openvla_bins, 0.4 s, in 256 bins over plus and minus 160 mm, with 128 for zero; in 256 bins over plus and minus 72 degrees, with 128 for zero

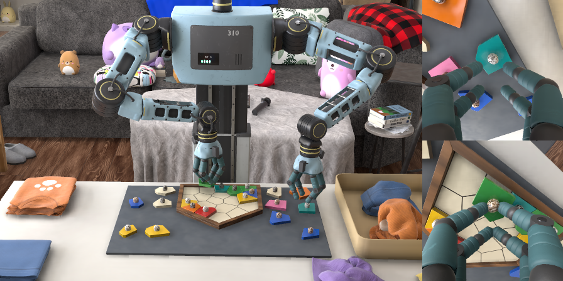R -5 124 2003, 4 94 34, 84 -21 50, 10, tips 19 -12 131, 19 14 131, -19 6 128, -19 -6 128. L 289 168 1906, -4 94 33, 81 23 -55, 24, tips 19 20 131, 19 -20 131, -19 -19 131, -19 20 131. Base. Camera 1755, 0 -92 -39

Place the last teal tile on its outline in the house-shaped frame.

128 144 133 128 130 128 0 128 128 128 128 128 128 128 128 128 128 128 128 126 138 130 128 128 128 55 128 128 128 128 128 128 128 128 128 128 128 128 128 128 128
